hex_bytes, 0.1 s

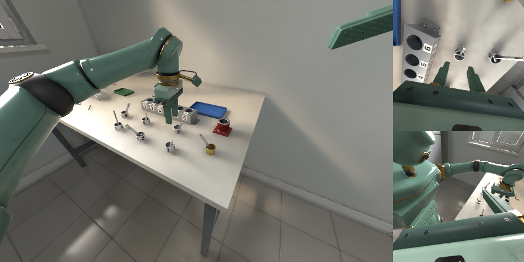R 166 23 117, -95 31 1, -10 -34 94, 110. L -89 247 408, -4 100 2, -28 0 -96, 42. Camera 315, 0 61 79, 100 0 0

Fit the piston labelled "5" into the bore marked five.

80080080080080080000088C804806800800800B22
